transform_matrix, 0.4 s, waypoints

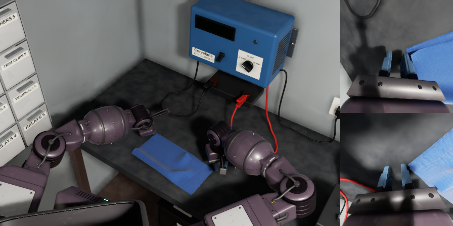R 593 -482 20, 1 -8 -100, -2 100 -8, 24. L 813 -250 31, 46 -25 -85, -89 -7 -45, 24. Camera -315 -146 1198, 71 -12 -69, -17 -99 -1
right matrix: -1.000 -0.021 0.013 0.593 -0.022 0.996 -0.081 -0.482 -0.011 -0.081 -0.997 0.020; gripper: 0.024
left matrix: -0.051 -0.888 0.456 0.813 -0.964 -0.075 -0.254 -0.250 0.259 -0.453 -0.853 0.031; gripper: 0.024

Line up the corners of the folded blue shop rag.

right matrix: -1.000 -0.020 0.010 0.599 -0.021 0.996 -0.088 -0.504 -0.009 -0.088 -0.996 0.080; gripper: 0.058
left matrix: -0.052 -0.885 0.463 0.825 -0.963 -0.078 -0.258 -0.242 0.264 -0.459 -0.848 0.081; gripper: 0.059
